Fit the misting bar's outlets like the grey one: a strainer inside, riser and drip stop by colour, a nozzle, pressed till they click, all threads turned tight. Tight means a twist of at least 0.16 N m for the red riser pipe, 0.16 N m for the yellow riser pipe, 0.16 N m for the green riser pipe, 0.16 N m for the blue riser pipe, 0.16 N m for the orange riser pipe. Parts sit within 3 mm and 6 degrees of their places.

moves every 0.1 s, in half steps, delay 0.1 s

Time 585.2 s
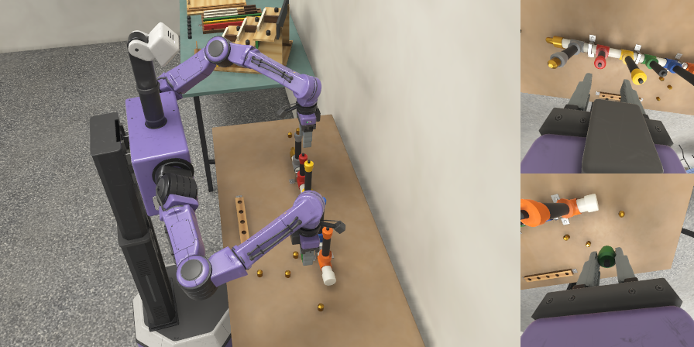C544 R523785458499600499514499401030e451751416 L528770572500600500513500401054e458705614

R521438633e571376543 L481512641e461496597
R521438635e572386555 L481510641500498500486e460500591
R520438638 L481512641e458504585
R522438639 L481512641e457508582
R522438639 L481512641e458512577
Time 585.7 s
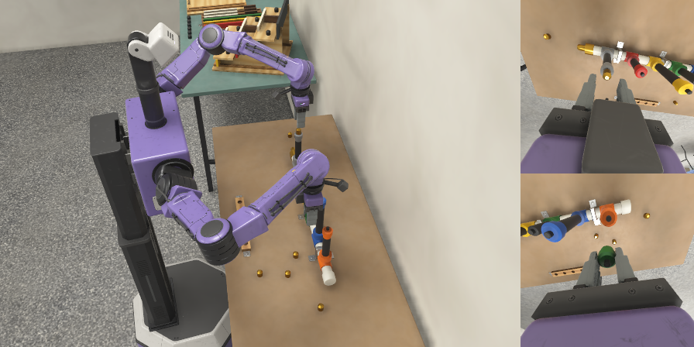C544 R527772484499600499513499401030e466727425 L525772601500600499514499401040e450704634

R522438639 L481512641e459516573
R522440639 L481512641e460520566
R522446639 L481512641e460522562
R521476635 L481512641e461524556
R520512625 L483514639e464528551
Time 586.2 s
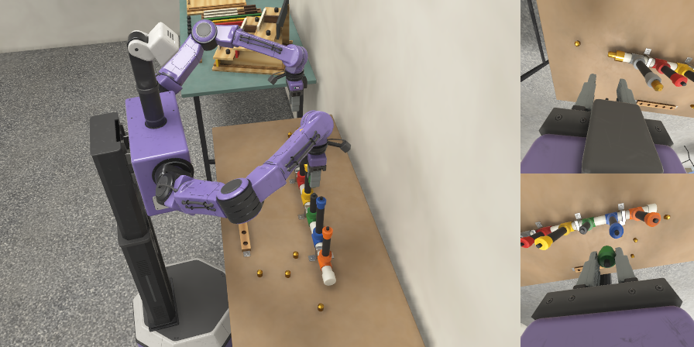C544 R531760512499600499514499401030e479711444 L521775629500600499514499401040e441707649

R516564593 L482524635e469532547
R513598557 L483542624e476536542
R507610525 L488574594e488542534
R504600507 L492604558e502546524
R502578499 L497626528e513552517
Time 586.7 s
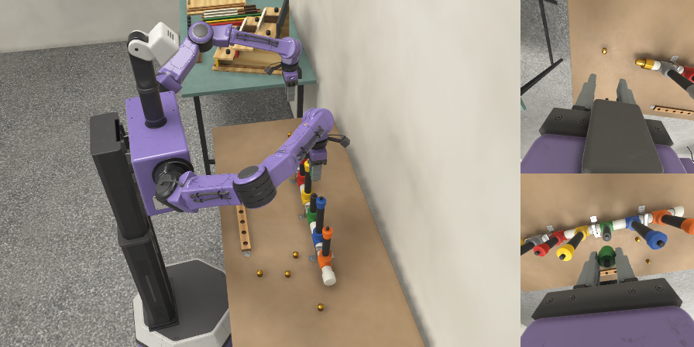C544 R534774527499600499514499401030e489713457 L518783654500600499514499401040e435714658

R501554498 L499636511e520554511
R499536498 L499638502e521556509
R500522500 L498634501
L498620499
L499600498
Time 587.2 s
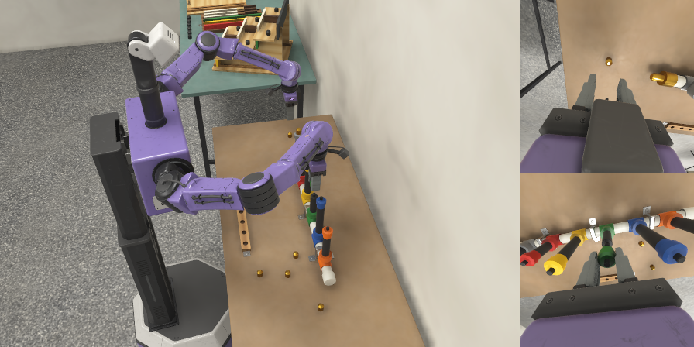C544 R534784527500600500514500401030e491717456 L518810656500600499514500401040e439725661

L499574498
L499550498
L500528500
L500512500
hold
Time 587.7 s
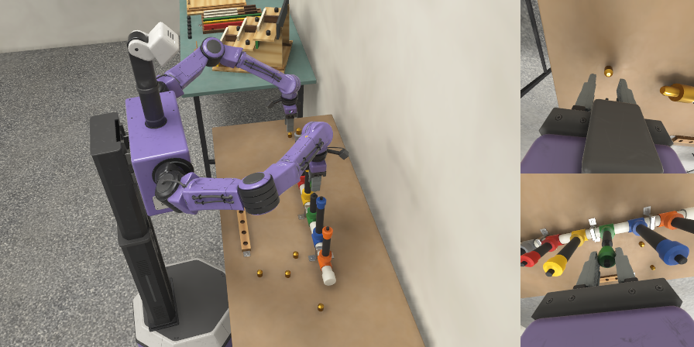C544 R534784527500600500514500401030e491718456 L518823656500600500514500401040e442731660

hold
hold
R499512498 L504512499
R499522498 L505528497
R499532498 L505546497
R500534500 L505552497e517534493
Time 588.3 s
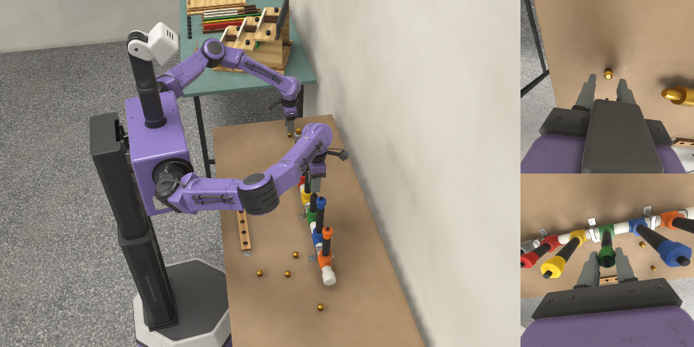C544 R534786527500600500513500401030e491718456 L518826656500600500514500401040e443732659

R500532500 L502548499
R500526500 L502536499
R498522501 L500520500
R498522499 L500510500500502500460
R500522500
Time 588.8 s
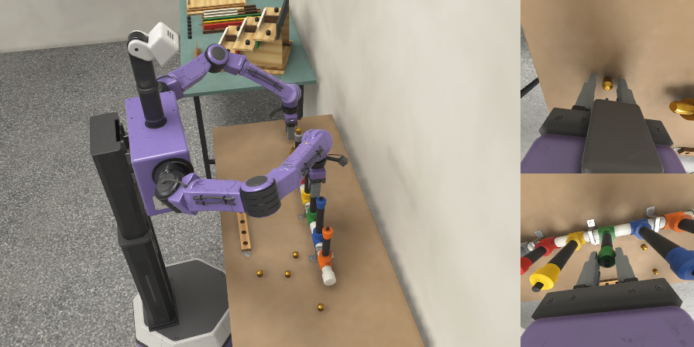C544 R534792527500600500513500401030e492721456 L519834656500600500514500401040e446737658

R500520500
R500528500
R500532500
R499534498
R499532498
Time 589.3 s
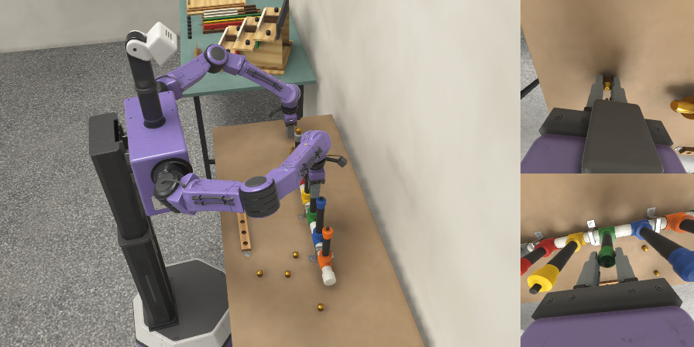C544 R534792527501600500513500401030e492721456 L518834656500600500513500401017e446738658

R499522498
R499514498
R499506498
R499500498
R499498498
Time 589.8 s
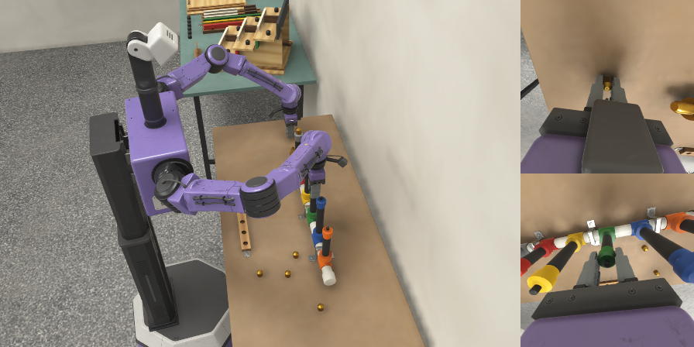C544 R534792527501600500513500401030e492721456 L518834656500600500513500401017e446738658

hold
hold
hold
R499498498498500501524 L499482498
L499460498
L500430500
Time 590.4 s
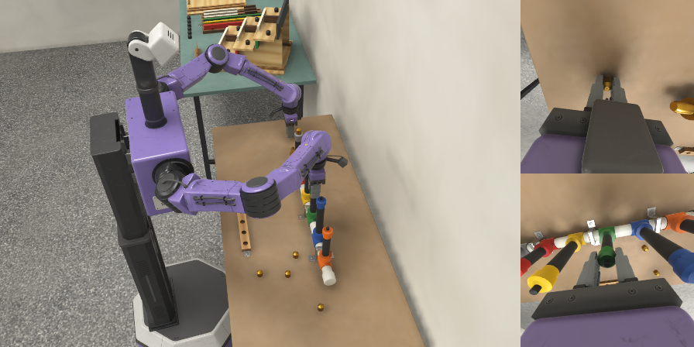C544 R534792527500600500513500401045e492721456 L519833656500600500513500401017e446737658

R498496501 L498406501
R498482501 L500384500e471446510
R498462501 L499370498e471444508
R500434500 L500360494e472444503
R499410498 L500358485e476442496
